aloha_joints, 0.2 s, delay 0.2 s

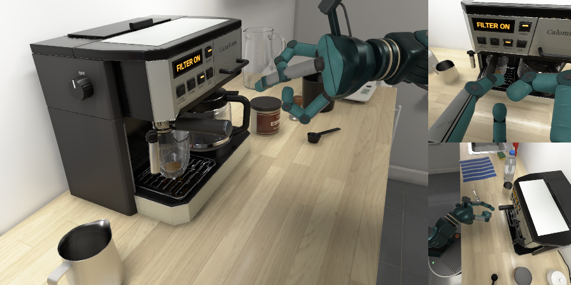R joints -38 -3 114 79 -52 57, 377 393 1157, 55 78 -31, 62 -62 -48, 10, tips 0 0 153, 17 10 113, -17 10 113. Torso joints 845. Camera -83 612 1334, 84 -24 -48, -29 -95 -5
[-0.667, -0.056, 1.981, 1.373, -0.905, 1.000, 0.07, 0.000, 0.000, 0.153, 0.017, 0.010, 0.113, -0.017, 0.010, 0.113, 0.845]

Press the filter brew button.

[-0.664, -0.075, 2.003, 1.374, -0.908, 1.001, 0.07, 0.000, -0.002, 0.153, 0.017, 0.010, 0.115, -0.018, 0.010, 0.114, 0.845]
